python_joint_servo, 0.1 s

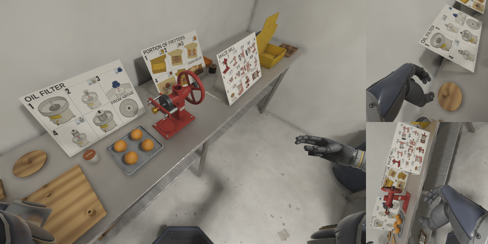R joints 90 51 -61 56 110 -91 21, 421 -447 981, 13 99 -8, 84 -16 -52, 42, tips 15 18 124, 24 75 125, 6 76 125, -10 40 66, -21 39 59. L joints 67 47 12 72 40 -96 -66, 366 657 1011, 27 10 -96, -96 -1 -27, 30, tips 15 -25 124, 23 -69 126, 6 -70 125, -10 -40 66, -22 -39 60. Torso joints 620. Base. Head 0 50. Camera 109 0 1477, 64 0 -77, 0 -100 0
right.servo_j([1.574, 0.882, -1.059, 0.980, 1.921, -1.594, 0.360])
right.gripper.move(0.042)
right.move_thumb(0.015, 0.018, 0.124)
right.move_index(0.024, 0.075, 0.125)
right.move_middle(0.006, 0.076, 0.125)
right.move_ring(-0.010, 0.040, 0.066)
right.move_little(-0.021, 0.039, 0.059)
left.servo_j([1.177, 0.818, 0.218, 1.264, 0.706, -1.674, -1.143])
left.gripper.move(0.030)
left.move_thumb(0.015, -0.025, 0.124)
left.move_index(0.023, -0.069, 0.126)
left.move_middle(0.006, -0.070, 0.125)
left.move_ring(-0.010, -0.040, 0.066)
left.move_little(-0.022, -0.039, 0.060)
torso.move(0.620)
base.move(0.000, 0.000, 0.000)
head.move(0.002, 0.871)

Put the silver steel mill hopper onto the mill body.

right.move_little(-0.021, 0.040, 0.059)
left.servo_j([1.235, 0.938, 0.220, 1.041, 0.646, -1.597, -1.150])
left.move_thumb(0.015, -0.024, 0.124)
left.move_little(-0.021, -0.039, 0.059)
base.move(0.000, 0.000, -0.001)
